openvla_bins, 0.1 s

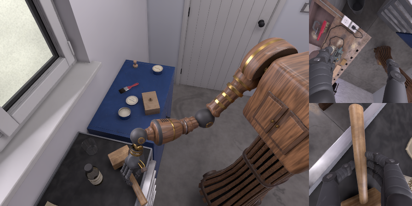R -108 367 906, -16 93 32, -79 7 -60, 23, tips 0 -20 144, 23 19 146, 0 21 146, -23 18 146. L 335 588 115, 1 64 76, -32 -72 61, 126, tips 0 76 145, 23 -74 147, 0 -74 147, -23 -74 147. Camera 1925, -1 -64 -76

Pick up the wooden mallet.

134 125 130 128 119 117 17 128 128 128 128 128 128 128 128 128 128 128 128 128 128 128 128 128 128 255 128 128 128 128 128 128 128 128 128 128 128 128
